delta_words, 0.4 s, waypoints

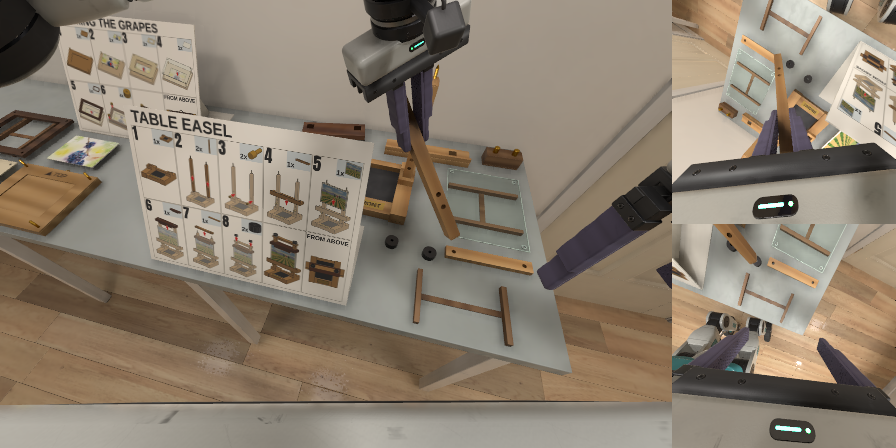R 308 278 133, 0 100 0, 100 0 1, 128. L 117 261 356, 30 94 15, -86 33 -38, 19. Base. Head 0 54. Camera 515, 0 81 59, 100 0 0

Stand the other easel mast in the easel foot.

R right 0 L left 39 up 19 away 85 tipaway 16 cw 16 tipleft 11 close 19 B500500500
